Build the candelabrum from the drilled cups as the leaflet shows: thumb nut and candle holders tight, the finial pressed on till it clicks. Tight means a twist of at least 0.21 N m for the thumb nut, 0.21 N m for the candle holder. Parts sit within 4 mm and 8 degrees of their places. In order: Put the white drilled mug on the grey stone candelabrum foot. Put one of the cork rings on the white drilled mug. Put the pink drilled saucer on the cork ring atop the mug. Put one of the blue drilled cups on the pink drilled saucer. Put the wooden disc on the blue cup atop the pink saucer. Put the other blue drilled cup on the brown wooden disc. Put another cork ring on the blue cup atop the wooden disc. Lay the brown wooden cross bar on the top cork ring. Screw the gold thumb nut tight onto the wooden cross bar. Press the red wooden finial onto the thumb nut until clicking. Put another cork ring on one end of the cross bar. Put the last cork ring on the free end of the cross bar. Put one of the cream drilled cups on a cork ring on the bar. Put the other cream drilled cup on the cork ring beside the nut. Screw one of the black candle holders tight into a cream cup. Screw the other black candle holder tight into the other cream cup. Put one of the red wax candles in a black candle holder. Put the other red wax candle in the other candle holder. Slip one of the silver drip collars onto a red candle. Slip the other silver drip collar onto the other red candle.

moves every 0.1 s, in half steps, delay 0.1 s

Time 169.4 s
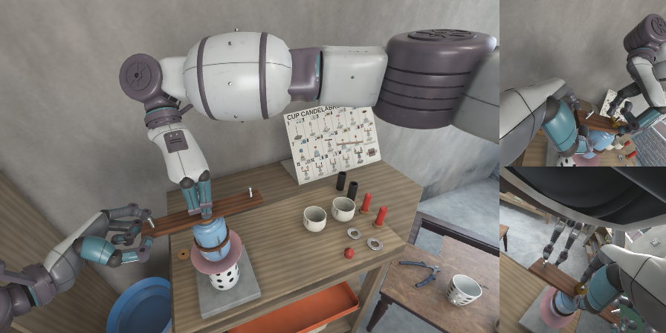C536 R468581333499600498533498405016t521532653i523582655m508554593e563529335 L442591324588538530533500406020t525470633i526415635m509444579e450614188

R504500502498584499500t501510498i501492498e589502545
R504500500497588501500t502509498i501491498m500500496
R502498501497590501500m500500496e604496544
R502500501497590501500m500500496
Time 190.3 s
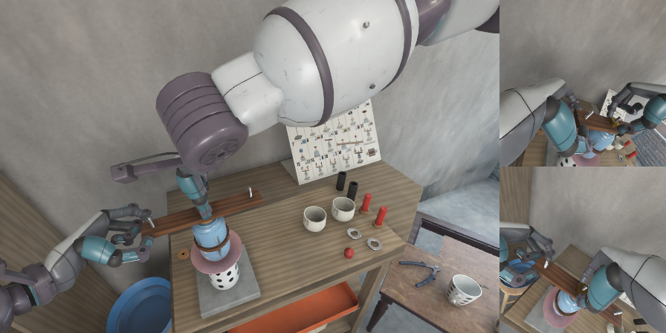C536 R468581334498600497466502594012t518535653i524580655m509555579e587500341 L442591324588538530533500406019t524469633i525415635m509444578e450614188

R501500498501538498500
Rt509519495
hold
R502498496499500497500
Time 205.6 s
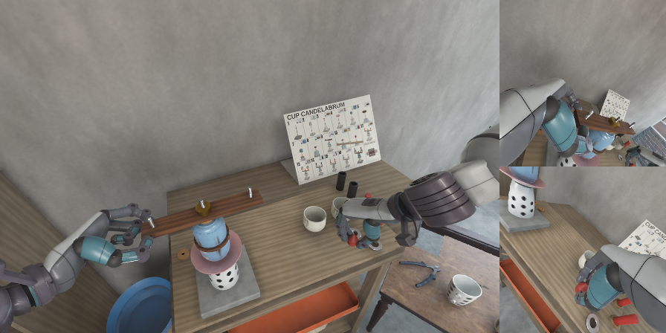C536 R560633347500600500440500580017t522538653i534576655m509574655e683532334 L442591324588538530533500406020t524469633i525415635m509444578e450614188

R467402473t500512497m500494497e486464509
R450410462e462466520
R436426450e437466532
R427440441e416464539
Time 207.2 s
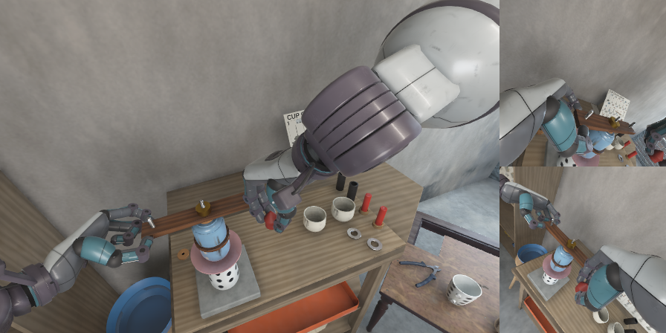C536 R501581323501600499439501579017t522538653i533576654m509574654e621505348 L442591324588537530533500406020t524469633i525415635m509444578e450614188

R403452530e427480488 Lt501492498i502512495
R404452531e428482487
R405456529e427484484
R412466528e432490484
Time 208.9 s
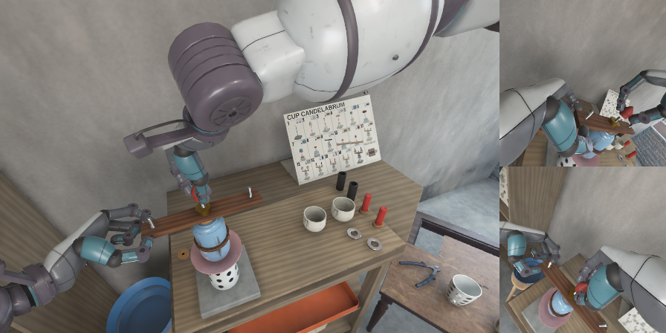C536 R469571333501600500439501579017t522538653i533576654m509574654e595502344 L442591324588537530533500405020t524470633i525415635m509444578e450614188

R501514498
hold
hold
hold
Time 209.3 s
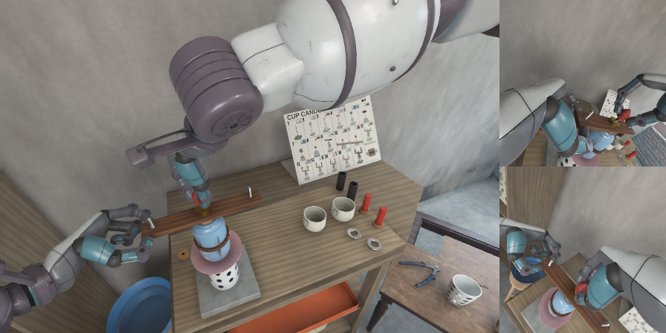C536 R469574333501600501440500580016t522538653i533576654m509574654e594503344 L442591324588538530533500405020t524470633i525415635m509444578e450614188

R499502502
R497502501
R498502499
R499500497
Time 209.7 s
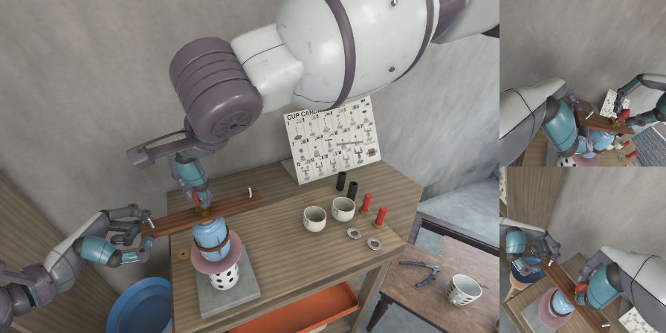C536 R469574334501600501440500580016t522538653i533576654m509574654e594503344 L442591324588537530533500405020t524470633i525415635m509444578e450614188

R501500498
R503500499
hold
R502500501
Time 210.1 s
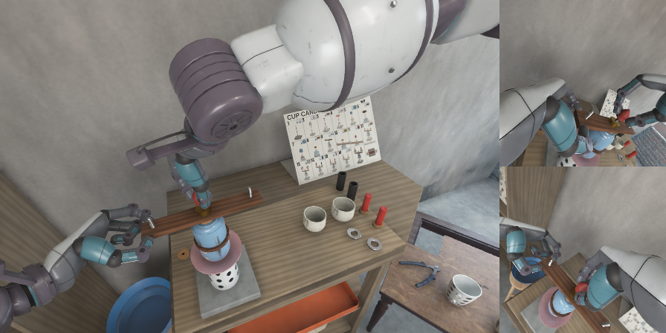C536 R469574333501600501440500580016t522538653i533576654m509575654e594503344 L442591324588537530533500405020t524470633i525415635m509444578e450614188

R499500502
R497500501
R498500499
R501502498
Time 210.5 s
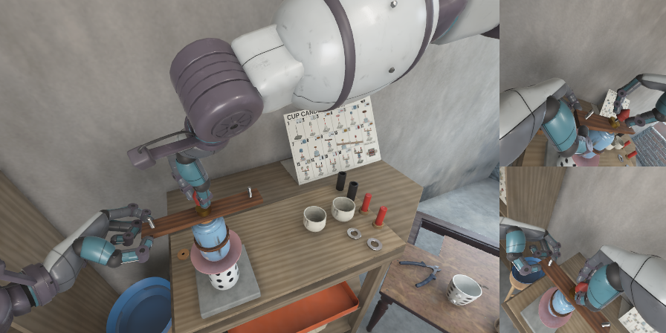C536 R469574334501600501440500580016t522538653i533576654m509575654e594503344 L442591324588537530533500405020t524470633i525415635m509444578e450614188

hold
hold
hold
R500504500
R500508500503500499500e496494498
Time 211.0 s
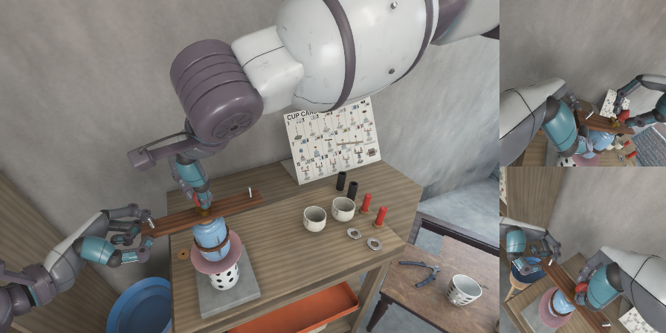C536 R469574333501600501440500580016t522538653i533576654m509575654e594504344 L442591324588537530533500405020t524470633i525415635m509444578e450614188

hold
hold
hold
hold
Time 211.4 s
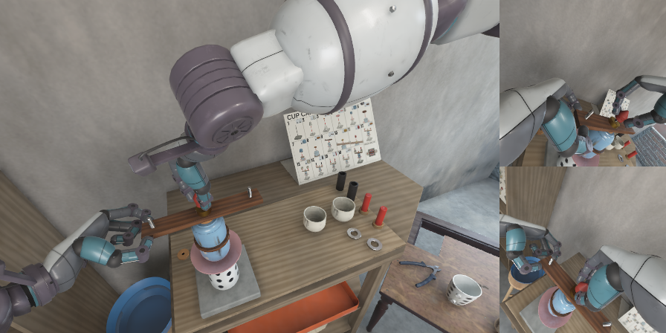C536 R469575333501600502440499580016t522538653i533576654m509575654e594503344 L442591324588537530533500405020t524470633i525415635m509444578e450614188

Rt500506498i500497499m500497499
Rt499500500i500500501m500499500
Rt500499500i500501500m500501500
hold
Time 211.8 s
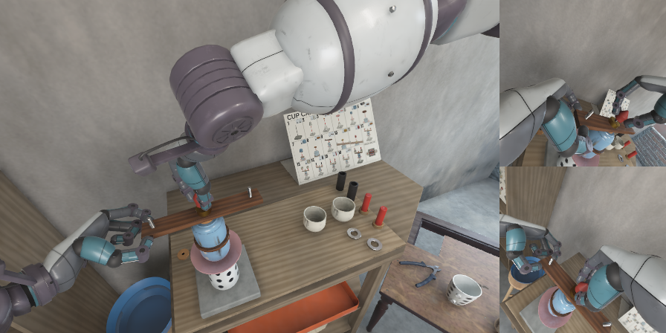C536 R469575334501600502440499580018t522538653i534576654m509575655e594503344 L442591324588537530533500405020t524470633i525415635m509444578e450614188

R501496498t500499500i500501500m500501500
R501490498i500502500m500501500
R500482500t500496500i500505500m500505500
R500478500
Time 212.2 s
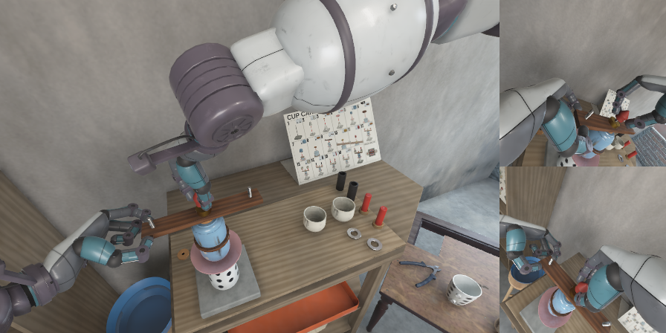C536 R469575333501600502440499580021t522536653i534578655m509577655e594502344 L442591324588537530533500405020t524470633i525415635m509444578e450614188

R500480500i500502500
R500484500t500499500i500501500m500503500
Rt500501500
hold
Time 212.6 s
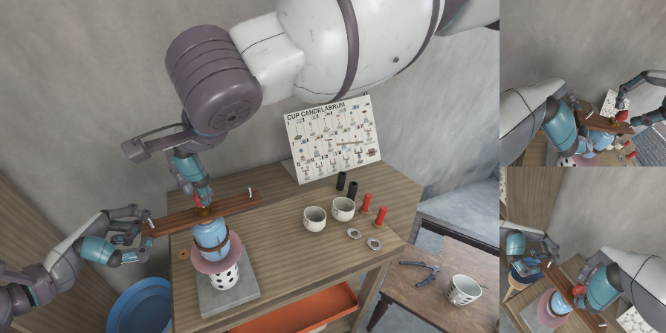C536 R469571333501600502440499580028t522533653i534582654m509581655e594501344 L442591324588537530533500405020t524470633i525415635m509444578e450614188

hold
Rt500502500i500499500m500498500
Rt500505500i500495500m500495500
Rt500505500m500495500
Rt500505500i500495500m500495500
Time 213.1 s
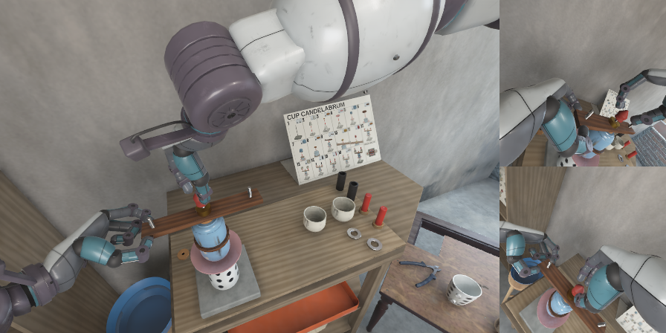C536 R469570333501600502440499580023t522536653i534580655m509580655e594501344 L442591324588537530533500405020t524470633i525415635m509444578e450614188

Rt500504500i500495500m500495500
Rt500504500i500495500m500495500
Rt499504500i500495500m500495500
Rt499504500i500495500m500494500
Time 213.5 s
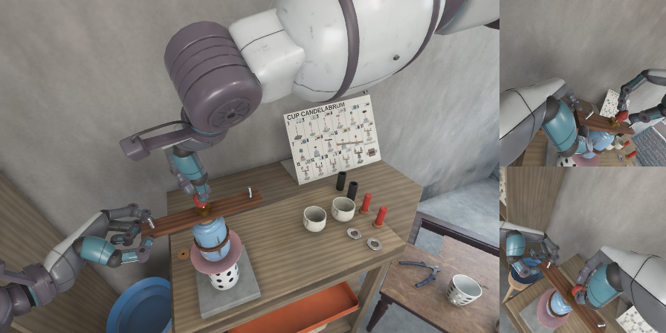C536 R469570333501600502440499580013t522541653i534574655m509574655e594501344 L442591324588537530533500405020t524470633i525415635m509444578e450614188

Rt500504500i500495500m500494500
Rt500505500i500495500m500499500
R499504497t500500499i500494500
R499506497t501507498i499497499m499495498
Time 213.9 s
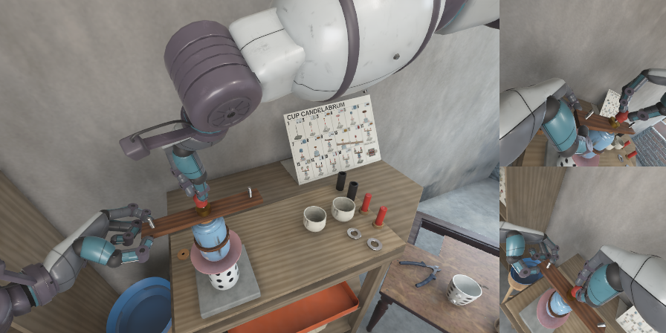C536 R469570334501600502440499580005t521544654i534569655m509571656e594501344 L442591324588537530533500405020t524470633i525415635m509444578e450614188

R500510500
R500512500i499500498m500494498
R501516498
R501518498i500499499
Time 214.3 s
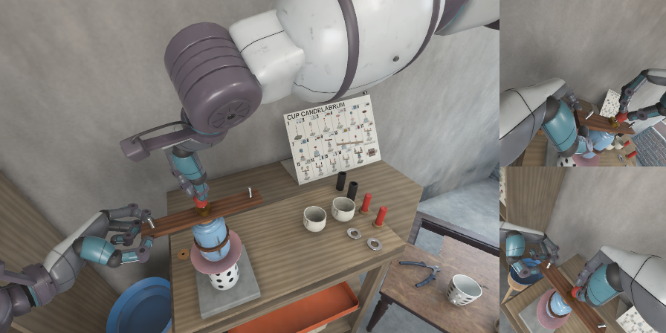C536 R469570334501600502440499580004t521545653i533568654m509571655e594501344 L442591324588537530533500405020t524470633i525415635m509444578e450614188

R501520498i500498500
R499522497
hold
hold
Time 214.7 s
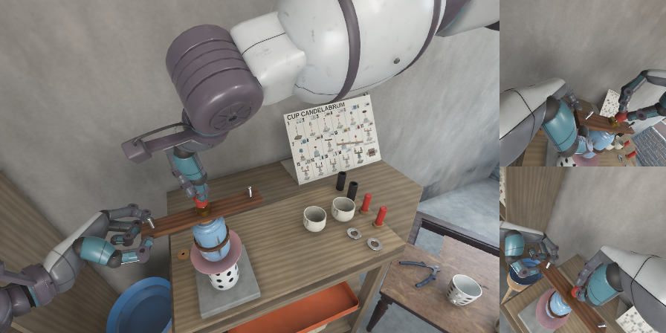C536 R469571334501600503440498580004t522545653i534567654m509571655e594501344 L442591323588537530533500406020t524470633i525415635m509444578e450614188

R499520497t500506498m499495498
R499518497t500502499i500503500m500499499
R499516497t500495500i501509501m500506500
R501514498t500491500i500511500m500510500
R501510498t500490500i501512500m500510500
R498500499t500492500i500509500m500507500
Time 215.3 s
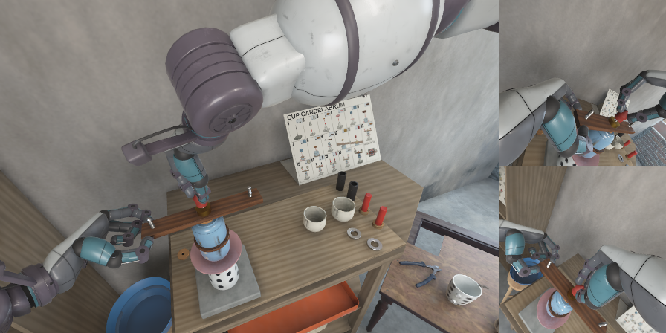C536 R469573333501600502440499580018t521539653i534576654m509578654e594502344 L442591323588537530533500406020t524470633i525415635m509444578e450615188

R500490500t500497500i499505500m500502500 Lt501490496i502511496
R500492500i499501500e502488496
Rt500501500i499499500
R500502500
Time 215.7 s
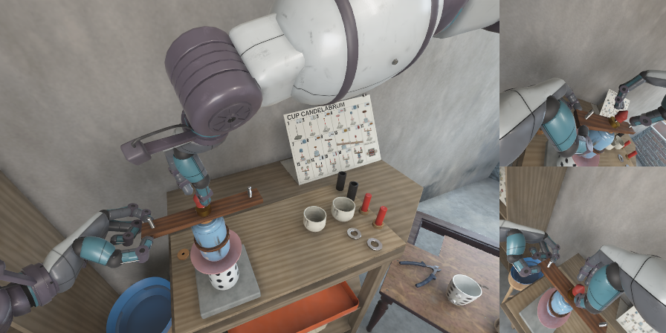C536 R469571333501600502440499580028t521534653i534583654m509582654e594501344 L442591324588538530533500405020t524470633i525415635m509444578e450614188

R500510500i500499500
R500516500
R500518500
R500518500
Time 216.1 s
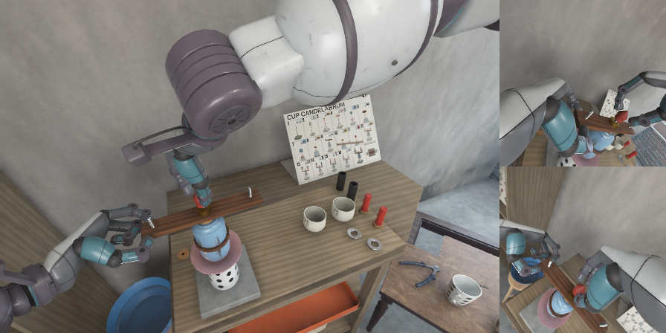C536 R469572333501600502440499580026t521535653i533582654m509581654e594501344 L442591324588537530533500406020t524470633i526415635m509444578e450614188

R500514500
R501510498
R501506498
hold
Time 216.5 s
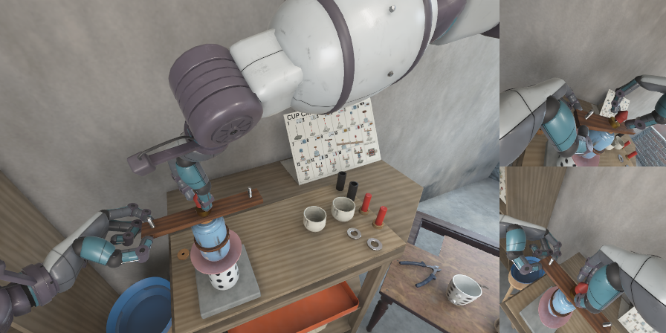C536 R469575333501600502440499580026t521535653i533581654m509581654e594503344 L442591324588537530533500406020t524470633i526415635m509444578e450614188

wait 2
Rt500501500i500499500m500499500
Rt500504500i500495500m500496500
Rm500496500
Rt500504500i500495500m500495500
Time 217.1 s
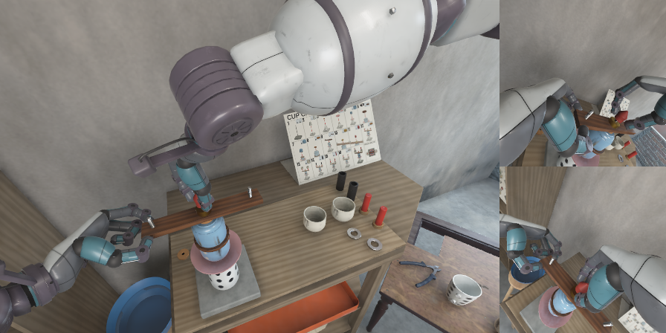C536 R469576333501600502440499580022t521537653i533579655m509579654e594503344 L442591324588537530533500406020t524470633i526415635m509444578e450614188

Rt500501500i500498500m500495500
Rt500502500m500499500
Rt500502499
Rm500501499
Rm500500499
R500500500
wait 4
R500498500
R500496500
R500494500
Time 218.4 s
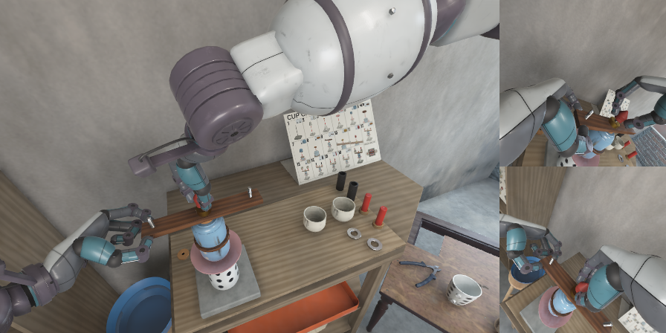C536 R469576333501600502440499580019t521538653i534577655m509578654e594503344 L442591324588537530533500406020t524470633i526415635m509444578e450614188

R500492500
R500490500
hold
R500494500
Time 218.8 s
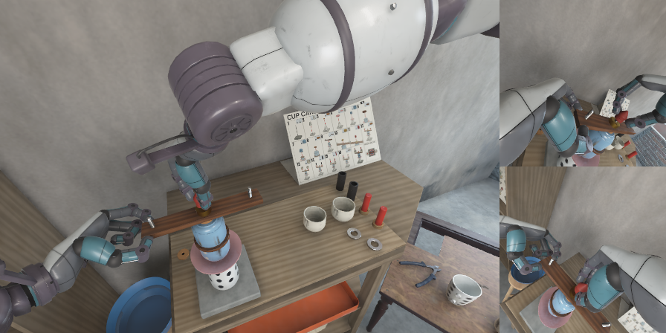C536 R469574333501600502440499580020t521537653i534577655m509578654e594503344 L442591324588537530533500406020t524470633i526415635m509444578e450614188

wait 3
Lt500493498i501509497
Lt500498499i500503499
Lt500501500i500499500
hold
Lt500501500
L498500499t500501500i500500499
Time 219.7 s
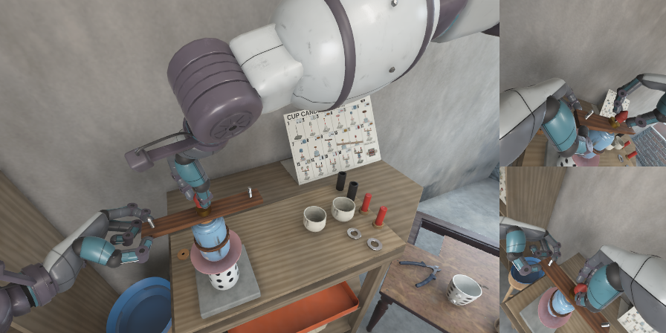C536 R469574333501600502440499580020t521537653i534577655m509578654e594502344 L442591324588537530533500406022t524471633i525413636m509444578e450614188

L488494496t501504500i500498499
L475488491t500508502i499493500m500501504
L456480485t497510508i497488507m500501507
L443478479t496506507i498492507m500500507
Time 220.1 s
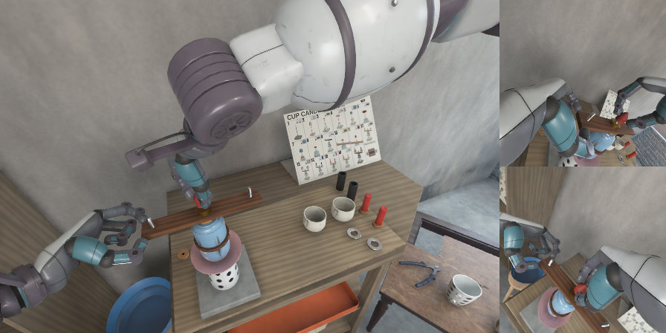C536 R469574333501600502440499580020t521537653i534577655m509578654e594502344 L439589322588538530533500406029t524477635i525409635m509445580e449613188

L447476481t497502504i499497505m500500508
L460482486m500500507
L480492494i500501500m500501506
Lt501500500
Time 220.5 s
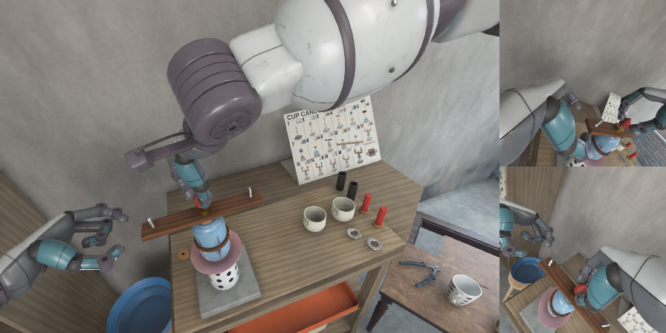C536 R469574333501600502440499580020t521537653i534577655m509578654e594502344 L429585319588537530533500406036t521480640i523403642m509446591e445609188

Lt502500500m500500502
hold
Lt502498497i501502497
Rt500501500i500499500 L501510507499504506500t501496494i501504495
Rt500499500i500501500m500501500 L499524515500508513500t500497499i500503499m500500499
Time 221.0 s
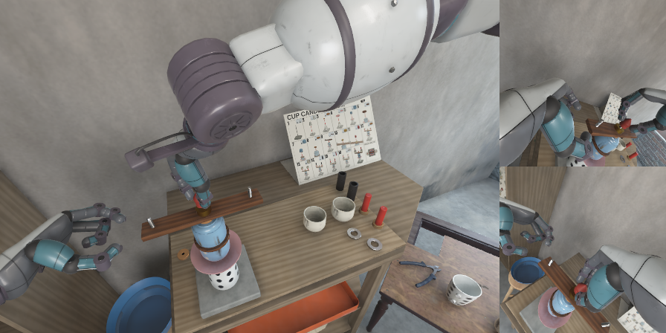C536 R469574333501600502440499580020t521537653i534578655m509578654e594502344 L429586319587539530532500405032t523478638i524406639m509446593e445608189

L497542530499512522500t500500499i500500498m500500501
R500500500t500498500i500501500m500501500 L497556539498514529500t500499499i500499500m500500501
R500488500i500501500m500502500 L499562545499516531500t501496499i501504498m500500499
R502474501t500497500i500503500m500504500 L498564542498518533500t500500498i500501498m500500499
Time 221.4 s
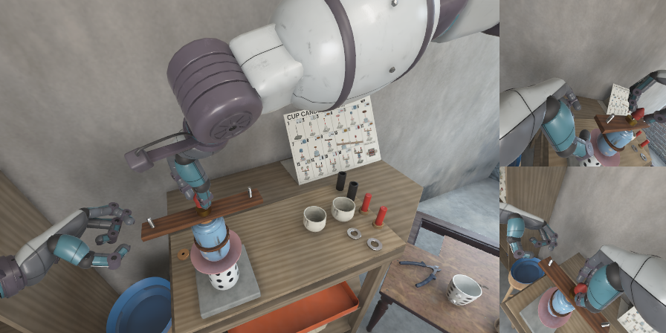C536 R469574333501600502440499580023t521536653i534579655m509579654e594502344 L428595325583551522524504403031t523477636i524406638m508446593e444606195

R509452505499498502500t500493500i500508500m500507500e519478499 L499564540498518533500t501500500i500501500
R521442511498496504500t500490500i500511499m500509500e538476502 L498562542499518536500t500496499i500504499m500500498
R548460528492490507500t500488500i500512499m500511500e580498515 L500564543499516536500t500501500i500499500m500500501
R577494543485484510500t500488500i500512499m500511500e620526525 L502564544500516534500t500497499i500503498m500500499
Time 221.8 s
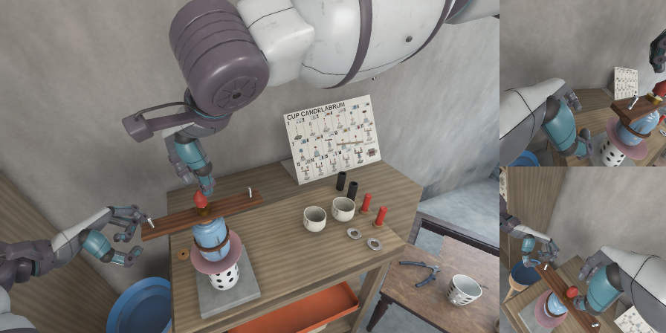C536 R471564335500600501438499578039t521528653i534588655m509587654e598499344 L427609333571569512509508401026t524474635i524410637m509446591e444601205

R596520558482482513500t500488500i500511500m500512500e644548527 L502568542498516533500t501502498i500498499m500500502
R598522559482482513500t500488500i500511500m500511500e646552519 L503564545497518535500i500499499m500500501
R596520558482480513500t500488500i500511500m500511500e640552509 L502562544499518536500
R593522554482480513500t500488500i500511500m500511500e633556501 L499566540500516534500
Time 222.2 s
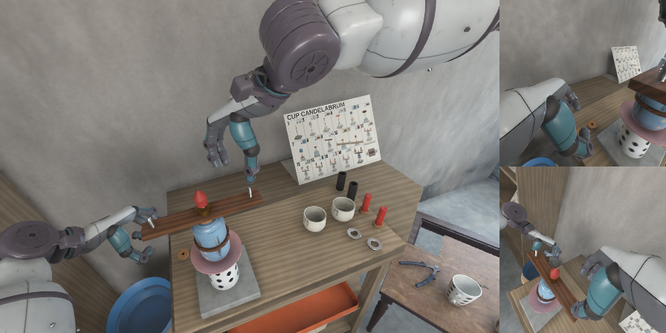C536 R492567346491599488427502569071t521512653i534603654m509603654e630508348 L427625343552585502493507401028t524475633i524408635m509446593e446596218

R592520553482480513500i500509500m500509500e626552493 L499566540500516534500
R593520554482482513500e617548485 L501564541499518536500
R594522557483482511500e608546480 L502566542499518536500
R594524557483482511500e598548477 L502564539498516533500
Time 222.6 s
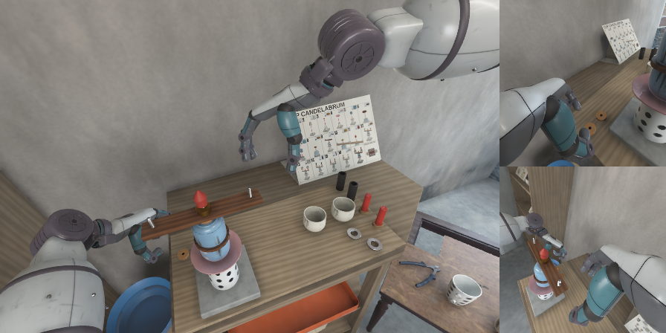C536 R508571355485596477420502559088t521504653i534612654m509612654e649516347 L426638349533594498481504402028t525476633i524408635m509446593e448594225

R588522556482482513500e587546476 L501552532499512527500
R582520550484482512500 L501536523500510518500
R563516538488486510500 L500520509501504512500
R541510524493492505500 L498504504502502505500
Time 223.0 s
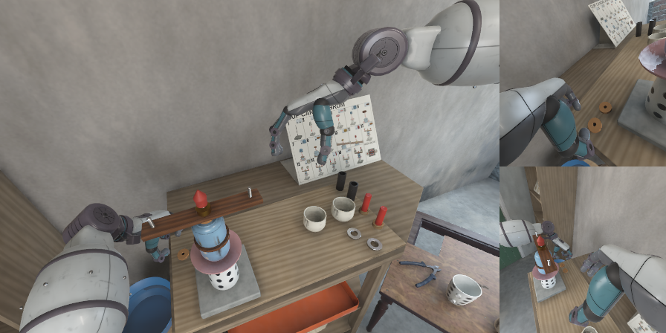C536 R525575365481592465412500548088t521503653i534612654m509612654e667525342 L426648355518598494472500404028t525476633i524408635m509446593e452592233

R519506510495496502500
hold
R499502502
hold
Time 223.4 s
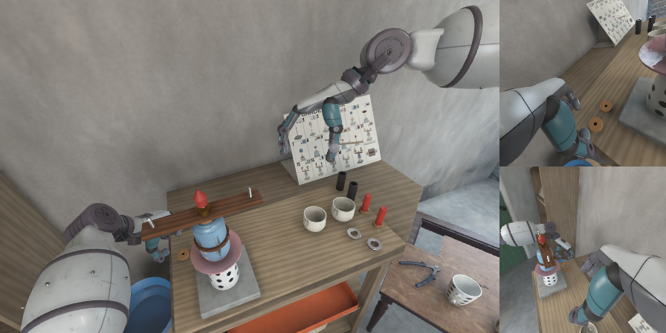C536 R529575366480590462411500546088t521503653i534612654m509612654e671528340 L425648355516599495471500404028t525476633i524408635m509446593e452592233

hold
hold
L508510498
L515524497
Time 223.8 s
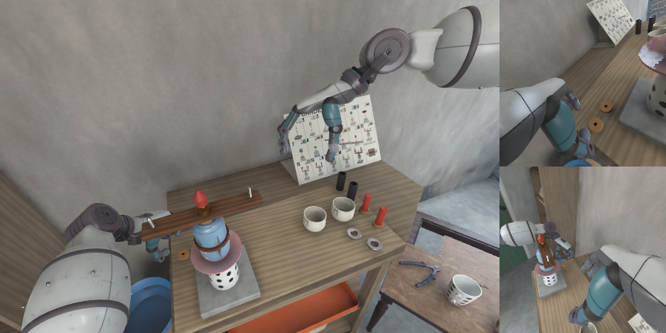C536 R529575367480590462411500546088t521503653i534612654m509612654e671528340 L426648355516599495472500404028t525476633i524408635m509446593e452592233

L522540493
L522548493
L516548495
L510540498
